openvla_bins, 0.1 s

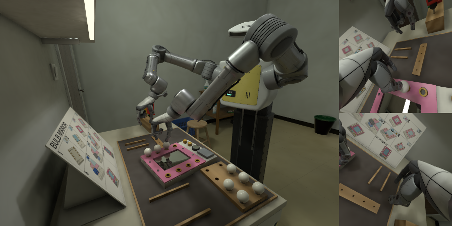R -140 52 892, 4 96 29, -90 16 -40, 25, tips 14 22 134, 16 79 135, 7 47 80, -11 43 71. L -40 123 748, -2 95 31, 94 12 -31, 22, tips 14 -24 134, 16 -77 136, 7 -47 79, -11 -43 71. Base. Camera 426, -5 -95 -29

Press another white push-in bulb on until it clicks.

127 129 128 128 128 128 62 128 128 128 128 128 128 128 128 128 128 128 128 128 120 125 128 128 128 59 128 128 128 128 128 128 128 128 128 128 128 128 128 128 128
